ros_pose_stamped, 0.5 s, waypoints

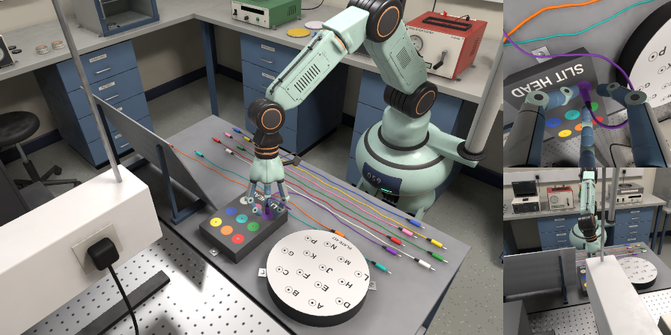R 547 -74 72, 20 18 -96, 71 65 27, 32, tips 0 -22 146, 21 12 147, -22 13 147. Base. Camera 1043 399 766, -53 -57 -63, -70 71 -4
pose: {position: {x: 0.5468, y: -0.0745, z: 0.0724}, orientation: {x: 0.399, y: 0.907, z: 0.125, w: 0.053}}
gripper: {position: 0.0316}
thumb: {thumb_x: 0.0000, thumb_y: -0.0220, thumb_z: 0.1464}
index: {index_x: 0.0211, index_y: 0.0120, index_z: 0.1467}
middle: {middle_x: -0.0217, middle_y: 0.0126, middle_z: 0.1467}
base: {forward: 0.0000, left: 0.0000, turn_left: 0.000}

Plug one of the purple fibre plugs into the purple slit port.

pose: {position: {x: 0.5465, y: -0.0754, z: 0.0726}, orientation: {x: 0.400, y: 0.907, z: 0.122, w: 0.052}}
gripper: {position: 0.0205}
thumb: {thumb_x: 0.0000, thumb_y: -0.0166, thumb_z: 0.1466}
index: {index_x: 0.0155, index_y: 0.0094, index_z: 0.1467}
middle: {middle_x: -0.0161, middle_y: 0.0092, middle_z: 0.1465}
base: {forward: 0.0001, left: 0.0000, turn_left: 0.000}
